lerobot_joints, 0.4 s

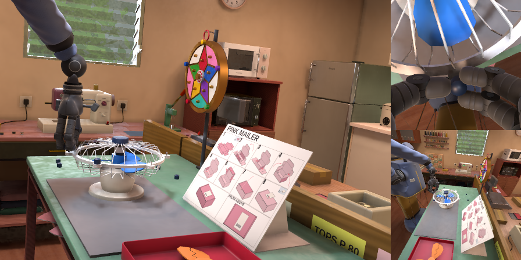R joints 145 30 -123 133 -57 32 -68, 529 -107 1012, 0 0 -100, -22 -97 0, 7, tips 0 -16 158, 15 13 160, -15 13 160. Torso joints 532. Base. Camera 639 -1498 1333, 20 97 -16, 98 -19 10
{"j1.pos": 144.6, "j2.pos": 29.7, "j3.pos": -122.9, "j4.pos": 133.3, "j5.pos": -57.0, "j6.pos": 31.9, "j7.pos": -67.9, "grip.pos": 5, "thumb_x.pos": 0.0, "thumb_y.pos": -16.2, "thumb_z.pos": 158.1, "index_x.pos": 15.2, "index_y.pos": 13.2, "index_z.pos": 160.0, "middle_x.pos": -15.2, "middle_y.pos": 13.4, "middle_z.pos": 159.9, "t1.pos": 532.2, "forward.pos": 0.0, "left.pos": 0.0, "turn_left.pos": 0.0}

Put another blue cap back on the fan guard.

{"j1.pos": 144.4, "j2.pos": 29.5, "j3.pos": -123.5, "j4.pos": 133.7, "j5.pos": -56.3, "j6.pos": 31.0, "j7.pos": -67.6, "grip.pos": 0, "thumb_x.pos": 0.0, "thumb_y.pos": -12.3, "thumb_z.pos": 156.5, "index_x.pos": 15.2, "index_y.pos": 9.4, "index_z.pos": 158.1, "middle_x.pos": -15.2, "middle_y.pos": 9.5, "middle_z.pos": 158.0, "t1.pos": 532.3, "forward.pos": 0.0, "left.pos": 0.1, "turn_left.pos": 0.0}
